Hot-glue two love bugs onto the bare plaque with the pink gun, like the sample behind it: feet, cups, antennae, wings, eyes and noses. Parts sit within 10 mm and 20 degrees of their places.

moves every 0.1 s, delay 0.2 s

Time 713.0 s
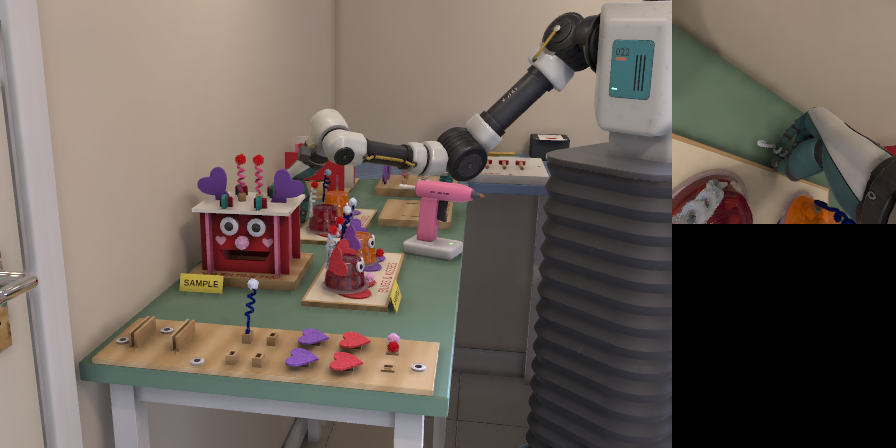C516 R476606642510599506407507536011t515528625i516565625m506543575r490541565l478539559e571571652

Rt500504500i499500501
Rt500506500i500497501
Rt500506500i500495500
Rt500506500i501494500
Rt500507498i501491498m500500499
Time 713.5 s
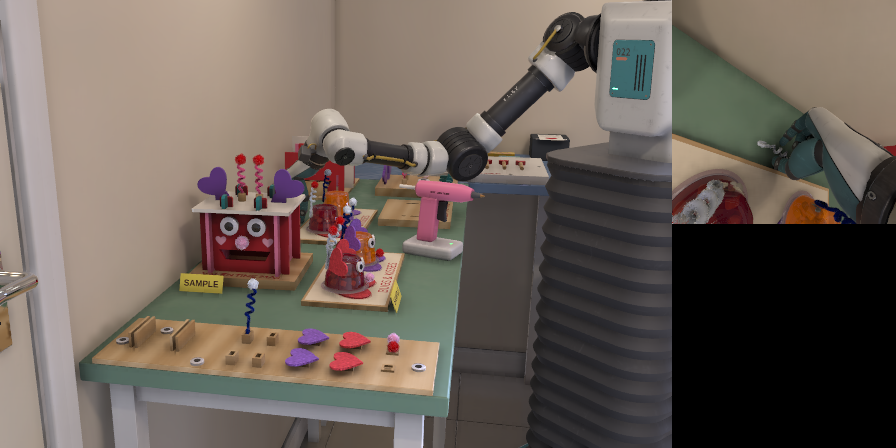C516 R476606642510599506407507536008t515531625i515564626m506543575r490541565l478539559e571571652

Rt501517494i503481494m500500497r500500498l501500498
Ri503484494r500500497
Rt501513496i502486495m500500497l501501497
Rm500500497r500500497
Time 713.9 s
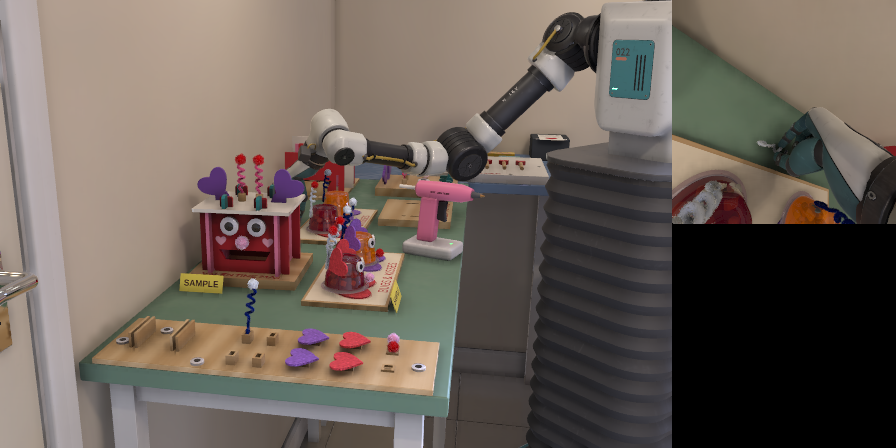C516 R476606642510599506407507536000t515537624i516558626m506543573r490541564l479539558e571571652

Rt501512496m500500497r500500497l500500498
Rt501511496i502488496m500500497l500500498
Rt501509497i502489496m500500497r500500497l500500498
R502500499t501508497i502491497m500500497l500501498
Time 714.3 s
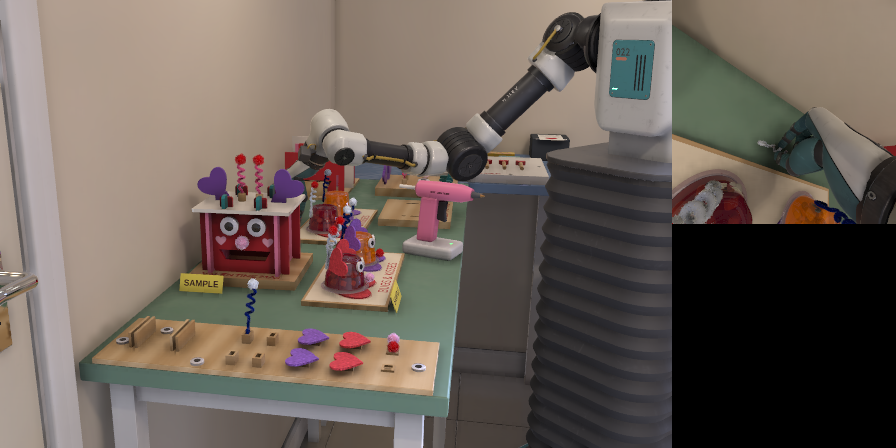C516 R476606642510599506407507536000t515538624i516558625m506543569r490541561l479540555e571571652

R501497498500497500500m500500497r500501497l500501498
R498495495500494500500m500500497l500501498
R493495492500488500500t501509497i501490496l500501498
R489496489500484500500t501511497i501488496m500501498r499501499
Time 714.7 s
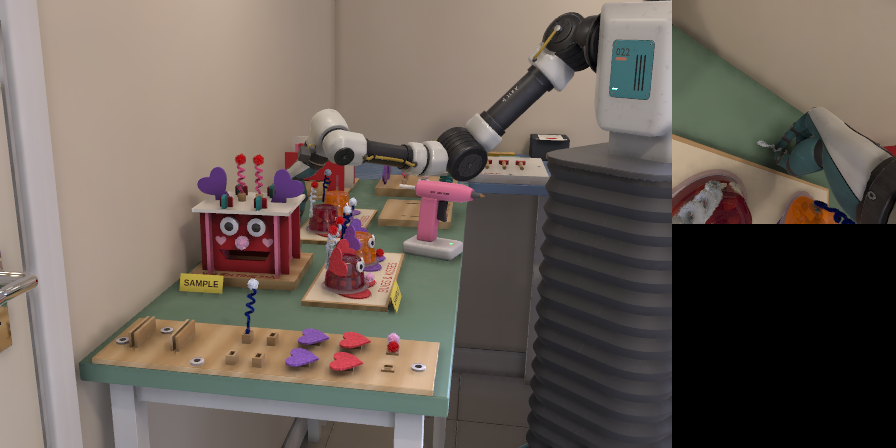C516 R476606642510599506407507536000t515537624i516558625m506544566r490541558l479541553e571571652

R488497487500481500500t501512496
R489498488500482500500i502488496m500501499r499501499
R493500491500486500500t501511496i502489496r500501499
R496502495500492500500t501509497i501491496
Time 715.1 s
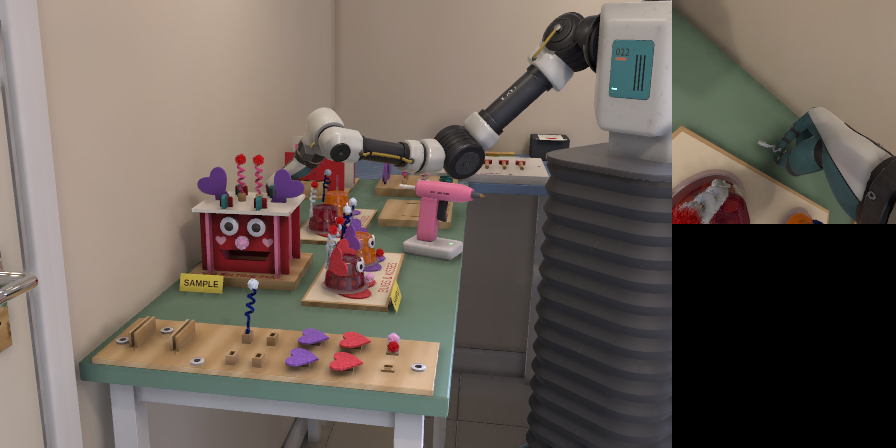C516 R472606638509599508402507518000t515538624i516557625m506545563r490542557l478542551e569570650

Rt501508498i501492497
Rt501508497
Rt502511496i502490497
Rt502512496
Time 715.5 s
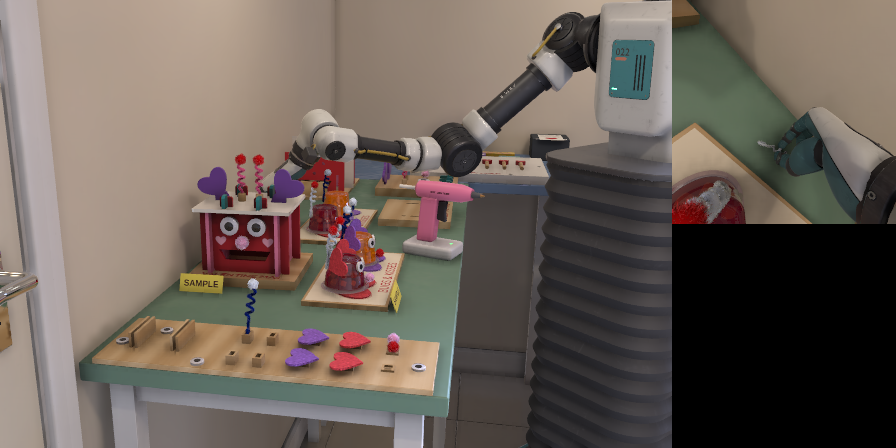C516 R469606636508599510400508504000t515537624i516557625m506545563r490543556l478542551e567568649

Rt501511497
Rt500505499i500496499
Rt500499500i500501500
Rt500497500i499503500
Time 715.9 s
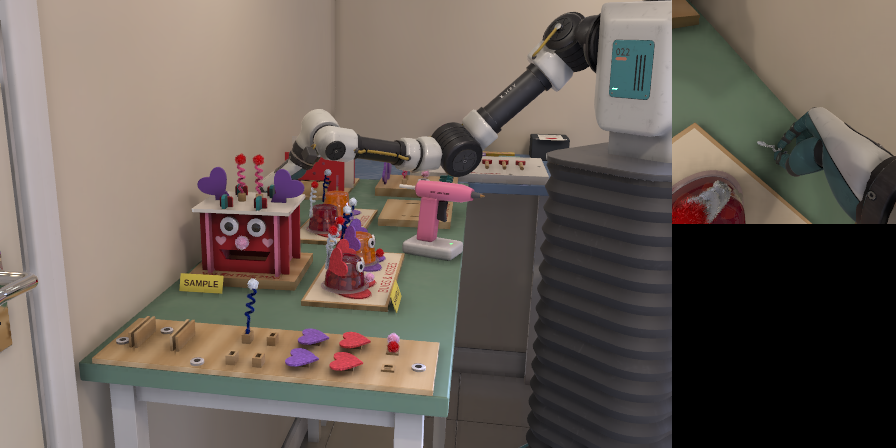C516 R469606636508599509400507505000t515537624i517557625m506545563r490543556l478542551e567568649

Rt500496500i499505500
Rt500492500i499509500m500500502r500498502l500499502
Ri499511501m500500504r500498506l501497503
Ri499511501m500499504r500500505l501498505
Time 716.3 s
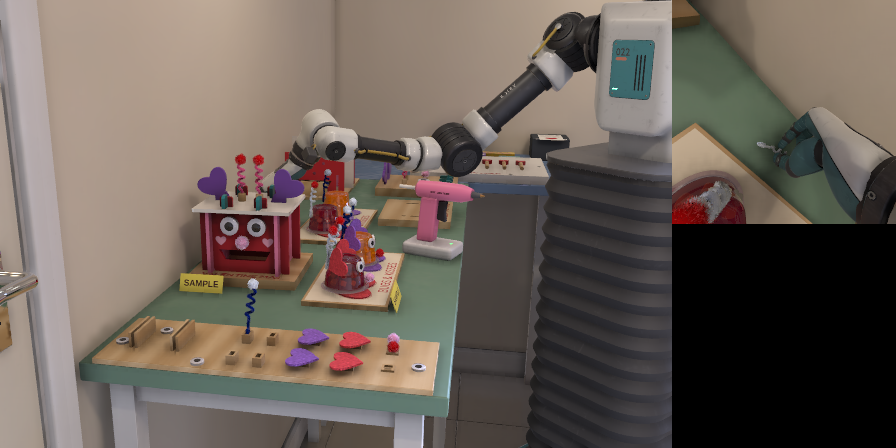C516 R469606636508599509400507505002t515534624i516557625m506545563r490543556l478542551e567568649

Ri499510501m500499507r500500503
R501489499i499508501m500500504r500500502l500500502
R500476498m500501504r500500502l500500502
R499466497i499500500m500500502r500500502
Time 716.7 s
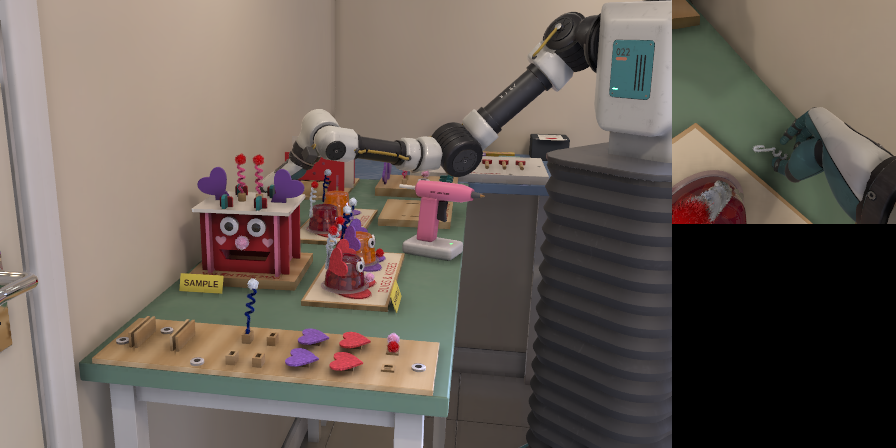C516 R469606636508599509400507505013t515527624i515566625m506544568r490541561l479539556e567568649

R499466497500500499500i500495500m500500502r500500502l500500502
R501476497500500499500m500500502r500500502
R501487498m500500502l501500502
Ri500498500r500499501
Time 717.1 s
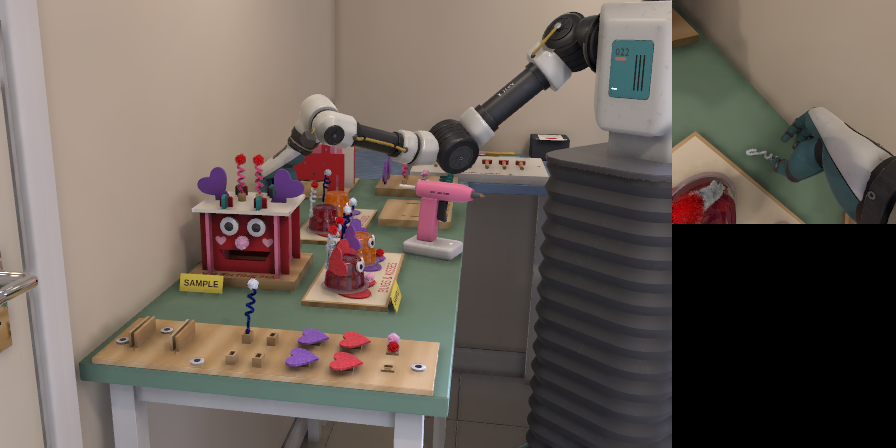C516 R469596635509599509400508505015t515527624i515569626m506544572r490541564l478539558e564565649

R501498500r500499501
hold
hold
R505489500492502499500t500498500i500502500
R510478499483504498500t500486500i500514500
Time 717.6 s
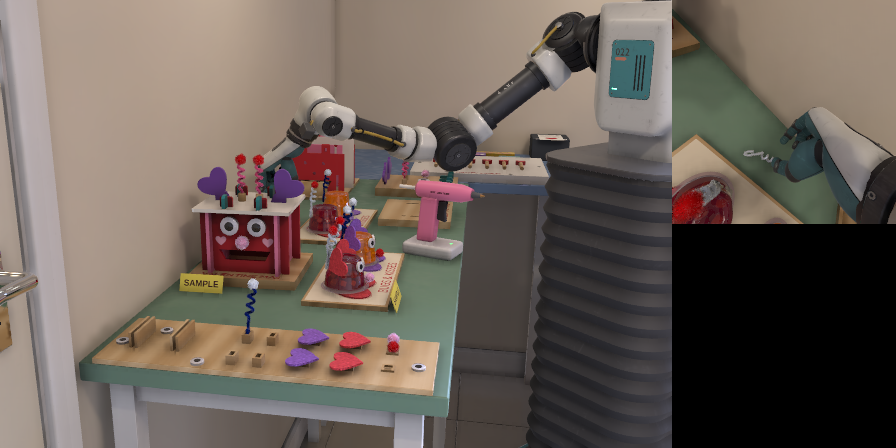C516 R468594635509599509400508505013t515527624i515567626m507544574r490540566l479539560e564565648

R519464496473504495500t500475500i500525500
R528457489468503491500
R535453484466500487500
R537455480466497484500
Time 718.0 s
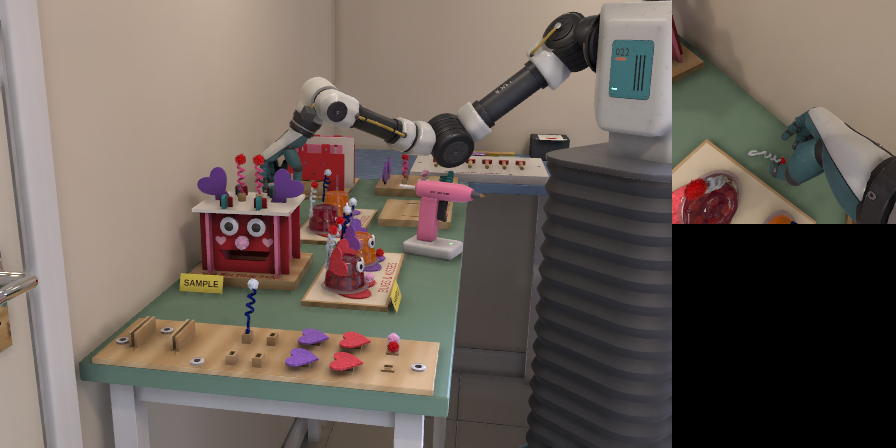C516 R471588633511599491401512507033t515514625i515581626m506544574r490540566l479539560e564564657

R536460482466493487500
R533464484467490491500
R533474484470486500500
R535485481474481508500
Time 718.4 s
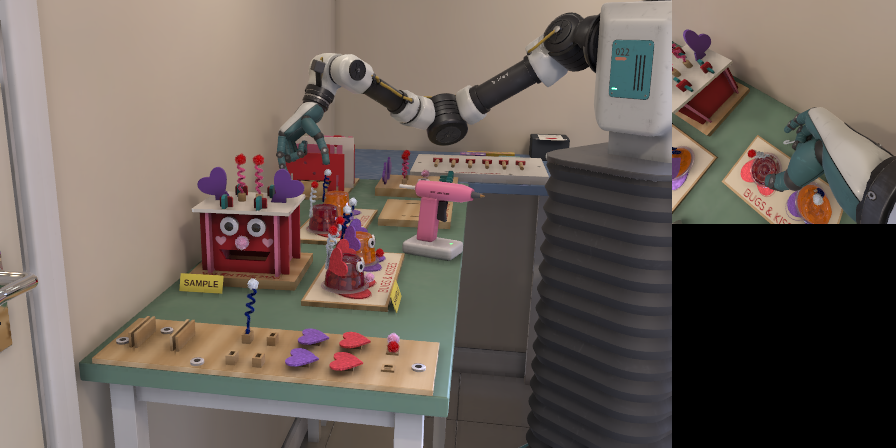C516 R485572626528583451405529495051t515502624i515592626m506544574r490540566l479539560e565553681

R541504478478480514500
R545521475482481514500
R548535476484485509500
R548541478485489503500
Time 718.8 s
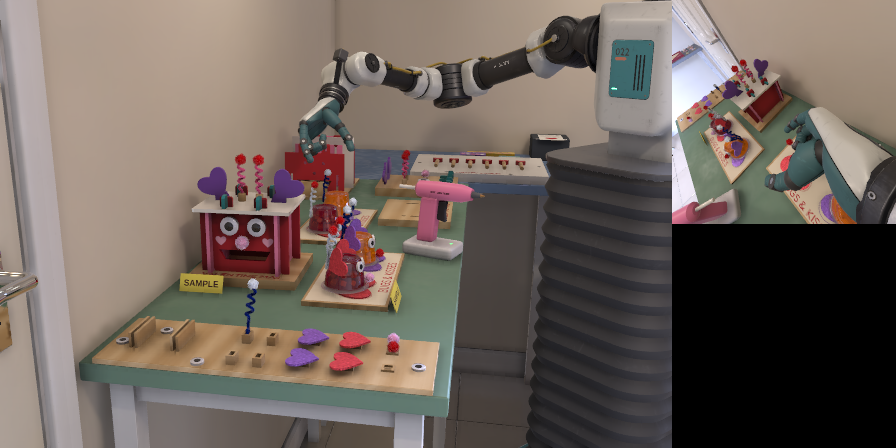C516 R498565618538565434408517465052t515501624i515592626m506544574r490540566l479539560e572535702

R550542479482492497500
R551538477479493491500
R551530473476493486500
R549520470474493485500
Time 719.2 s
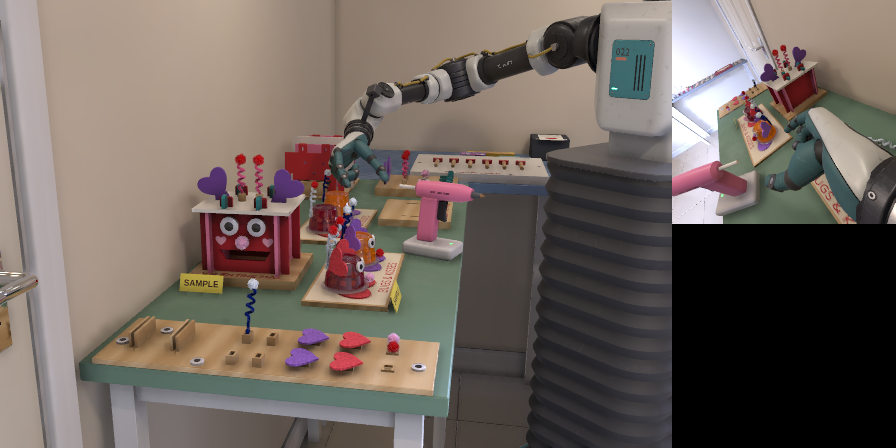C516 R517579610545553428415502448051t515501624i515592626m506544574r490540566l479539560e577536706

R539510472476495487500
R528504478481496490500
R515500487489498494500
hold
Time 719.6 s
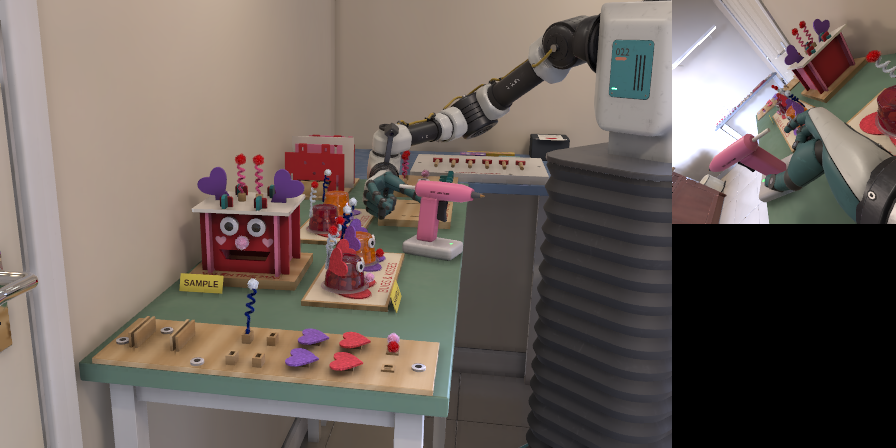C516 R536588599558518420419499441051t515501624i515592626m506544574r490540566l479539560e587558700

hold
hold
hold
hold
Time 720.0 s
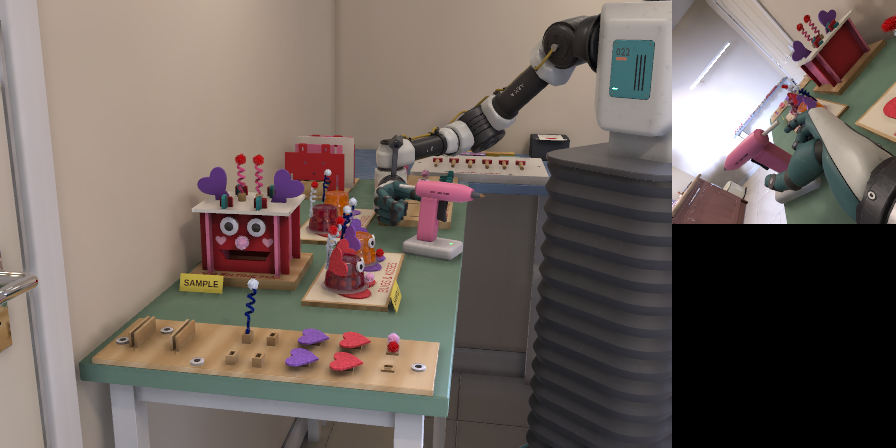C516 R539587596560507420420497440051t515501624i515592626m506544574r490540566l479539560e590563697

hold
R500499498
hold
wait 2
Ri500501500
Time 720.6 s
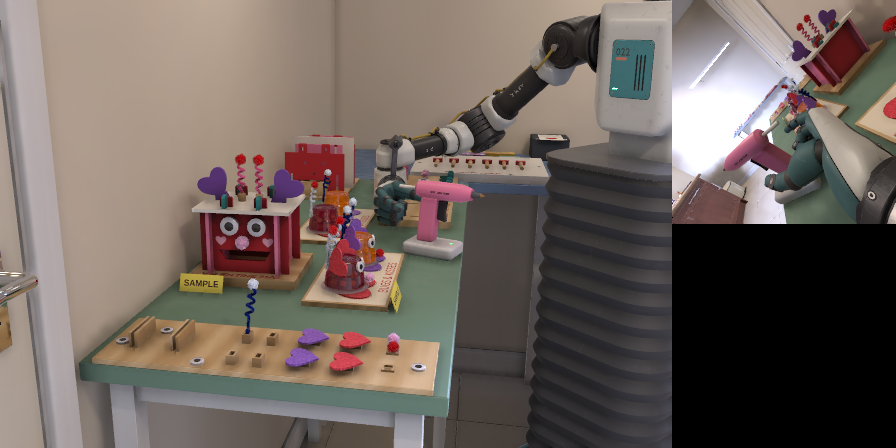C516 R539587596560507420420497440052t515501624i515592626m506544574r490540566l479539560e590563696

Rt500498500i501503500m499500507r500499502
Rt500493500i503508500m498506526r499499519l501498508
Rt500489499i505510499m498531544r498513543l500503531
Rt500489499i505510499m496555541r496549552l496530546
Rm498546523r498561535l491558535
Rm502532505r499550510l492554512
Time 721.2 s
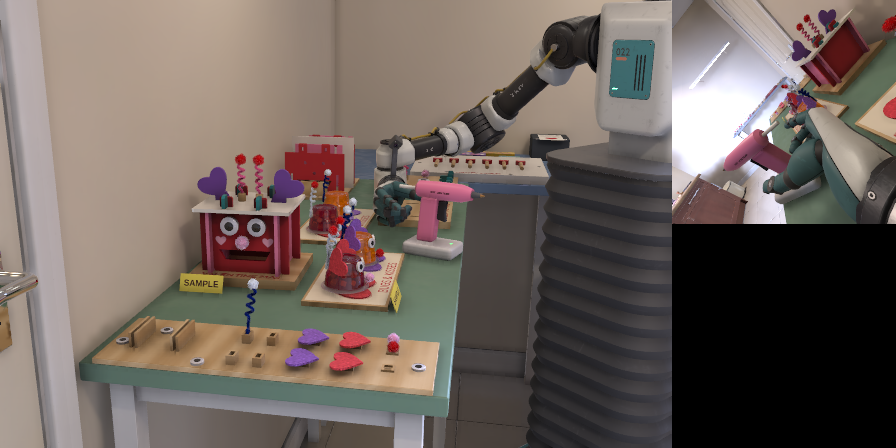C516 R539588596560507420420497440074t515492624i519601625m502561613r489544600l481538582e590563696

Rm502515500r501522499l497533495
Rm501508499r500510498l500515494
Rl501508496
Rr500503499l501504498
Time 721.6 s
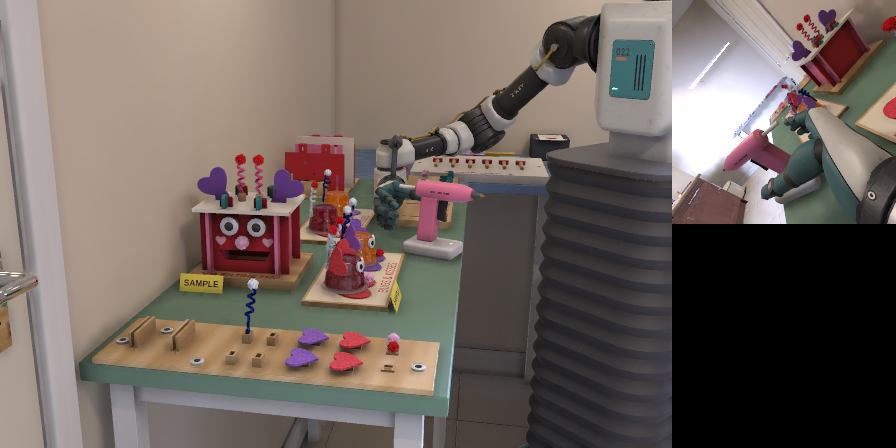C516 R539588596560507420420497440096t515488623i521605624m504605626r487603623l471598605e590563696

hold
hold
hold
hold
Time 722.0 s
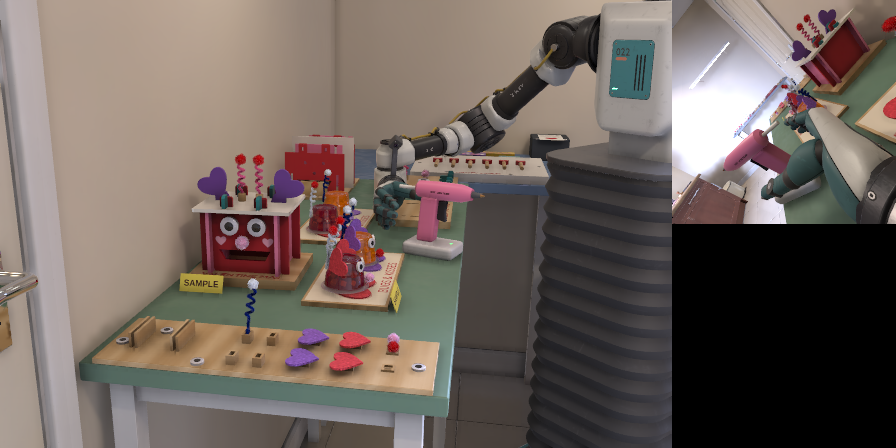C516 R539588596560507420420497440096t515488623i521605624m504606625r487607621l472604602e590563696

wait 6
R509502489500499500500t500510502i500489501m500489500r500489500l500492504
R518505478i500488501m500488500r500488500l500491505
R525505469i500495500m500489500r500489500l500492504
R525504468t500505500i500497500l500499501
R523503469i500498500l500498501
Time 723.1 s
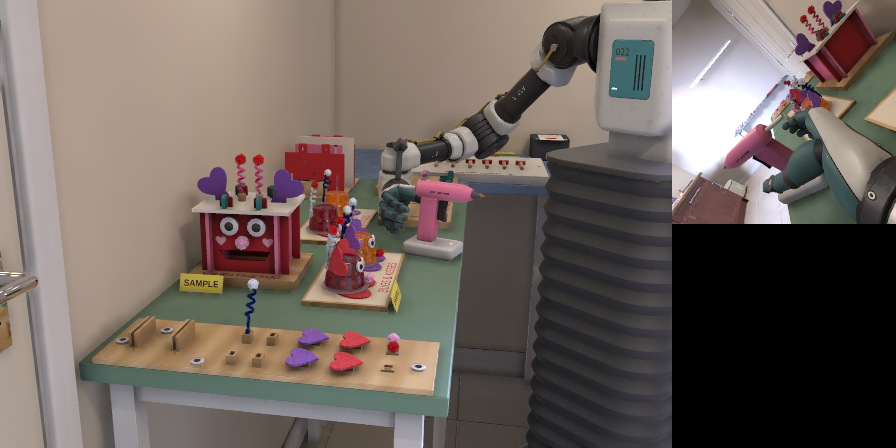C516 R543589591561507421421497439083t515496625i521594626m504596625r487596621l472597606e592566694

R520502473t500503500
R515501480t500505501i500498500m500498500
R511500487t500499500i500501500m501500500
R506499493t500506500i500497500m500498500
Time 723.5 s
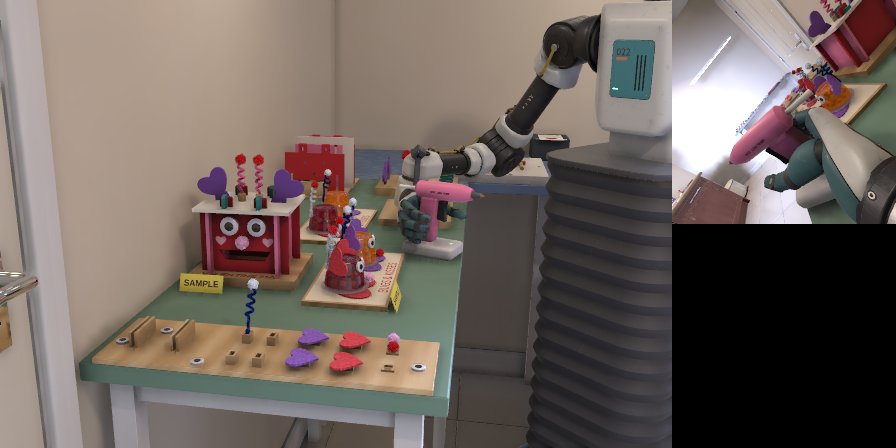C516 R551590580561507421421497439077t515501625i521592626m504592625r487593622l472594607e600576687

Rt501512500i500494500m500497500
Rt501516500i500492500m500496500
Rt500494499i500503500m500502500
hold
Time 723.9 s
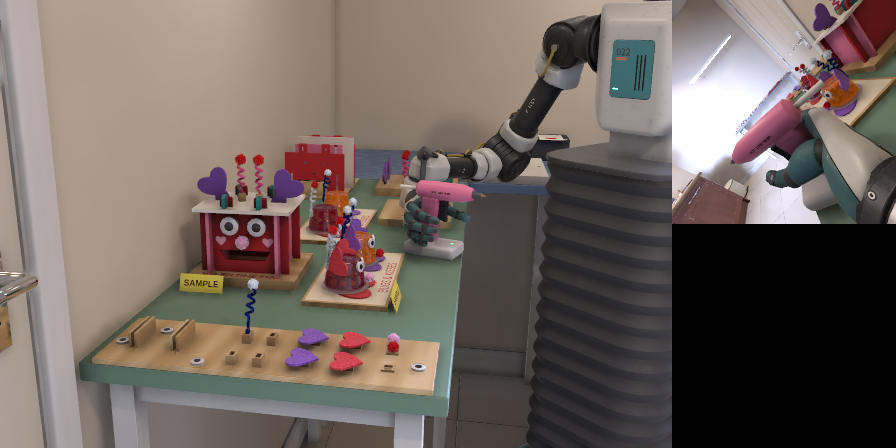C516 R553591578561507421421497439064t515510625i521588626m504590625r487593622l472594608e603579684

Rt500494499i500495499m500495500r500496500l501497501
Ri501483500m500487501r500483500l497496502
Ri503492502m498492503r497487502l497483504
Ri502492502m499492503r498483498l498483504
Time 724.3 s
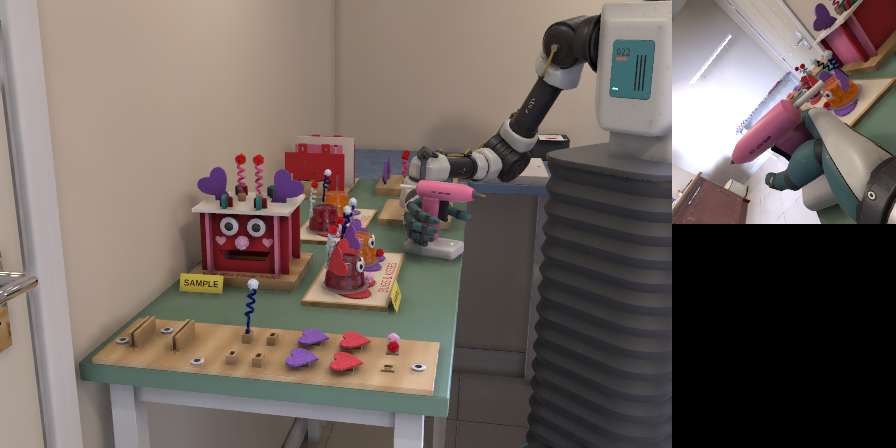C516 R553591578561507421421497439067t515505624i521585625m504588625r487590622l472592608e603579684

Ri500492501m499491502r500483497l499483502
Ri499491500m500488500r502483496l501484500
Ri499490500m501487499r502484494l502484499
Ri499490499m501487498r502485493l504485498
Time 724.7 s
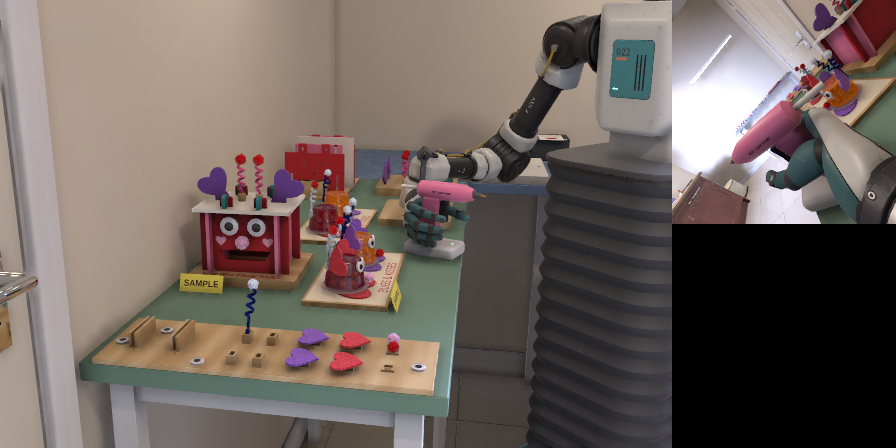C516 R553591578561507421421497439052t516507624i523572627m503575629r486567620l469572612e603579684

Ri499489499m501487498r502486492l505486496
Ri499489498m500490498r502487491l507487495
Rr502487490l507488494
Rr501488490l506488493
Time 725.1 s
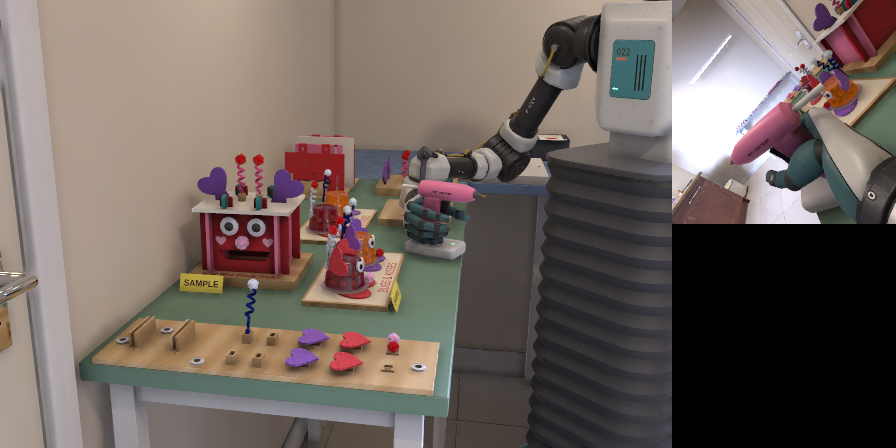C516 R553591578561507421421497439035t516507624i521558626m504557626r490546610l475550608e603579684

Rr501490489l504488492
Rr501491488l504488491
Rt502512500i500495497m501494495r500498494l502497496
Rt502516500i500493496m501488492r501494489l502499497
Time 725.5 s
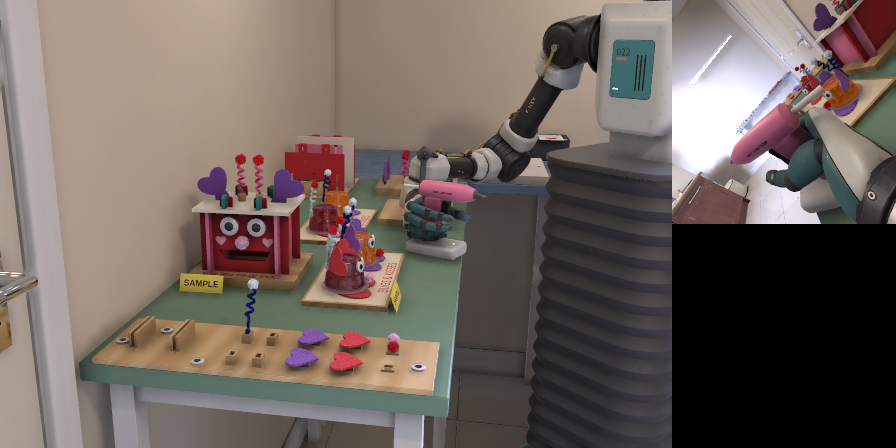C516 R553591578561507421421497439032t516507624i521554625m504555626r491533597l480536600e603579684

Rt503522499i500493496m501489492r501494487l505496494
Rt502519500i499494496m501492493r501494487l506492490
Rt500514500i499495496m501495494r500498491l507492489
Rt498505500i500495496m500497494r500500493l507494489
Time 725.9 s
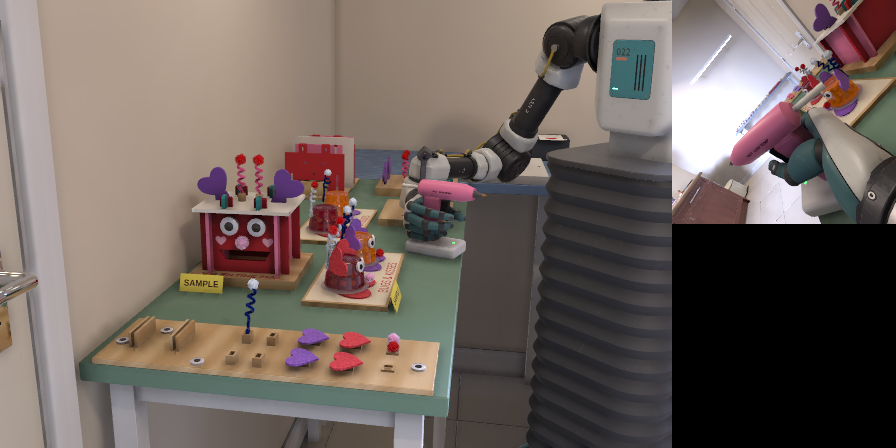C516 R553590578561507421421497439006t518524624i521547621m505543617r491526584l482531594e603579684

Rt496490501i500496496m500498495r500501494l506496491
Rt494478501i500496496m500498495r500501494
hold
Rt500499498i499497496m500498495r499502495l505498495
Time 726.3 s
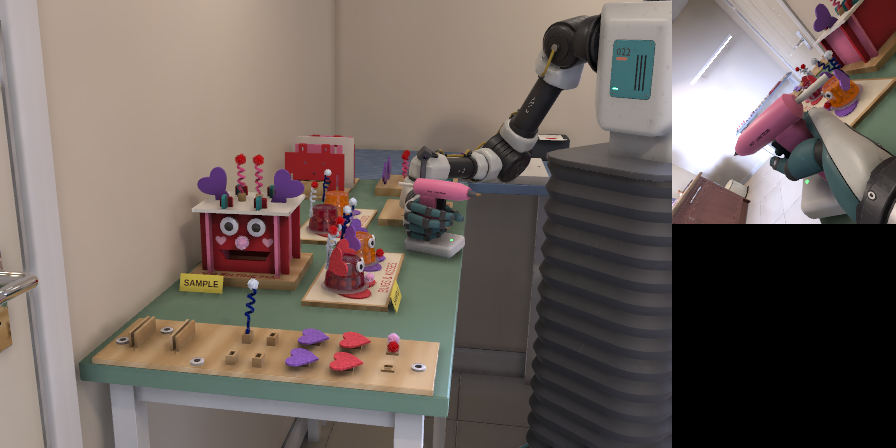C516 R553590578561507421421497439000t517524626i520540616m505539610r492525576l484526586e603579684

Ri499497496m500499495r499502496l506498494
Rt502508498i499498496l506498493
Ri500498496
Rt500501500i500498496
